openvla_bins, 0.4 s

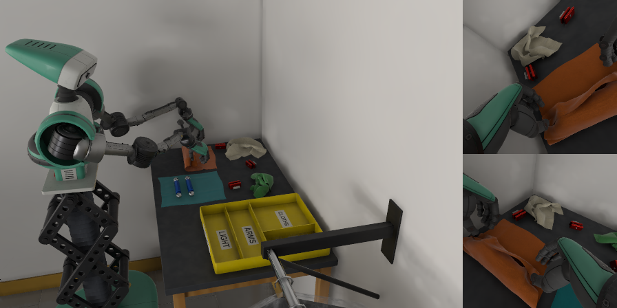R -169 20 2153, -22 67 71, 93 -9 37, 27, tips 15 26 124, 21 67 125, 4 68 125, -12 68 121, -27 70 109. L -199 -65 2313, -24 88 40, -95 -12 -29, 26, tips 15 -26 125, 21 -67 125, 4 -68 125, -13 -68 122, -28 -70 109. Base. Camera 1069, -3 -88 -47

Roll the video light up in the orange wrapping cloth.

128 122 125 128 128 128 71 128 128 128 128 128 128 128 128 128 128 128 128 128 128 128 128 122 125 128 128 128 70 128 128 128 128 128 128 128 128 128 128 128 128 128 128 128 128 128 128
